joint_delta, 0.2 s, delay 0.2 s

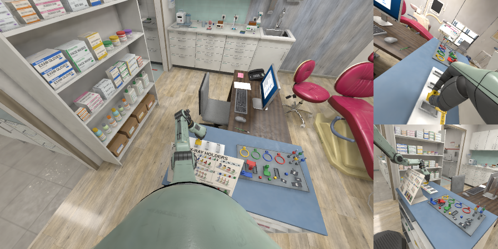R joints -5 36 50 -37 -96 113, 693 -80 99, 10 -5 -99, -29 -96 2, 2, tips 19 41 149, 21 71 151, 8 53 78, -14 51 69. Torso joints 818. Base. Camera 107 3 944, 64 2 -77, 3 -100 0

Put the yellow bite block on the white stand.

R489522431507529538498t501508498i501492498m500499501r500499501 B500500500
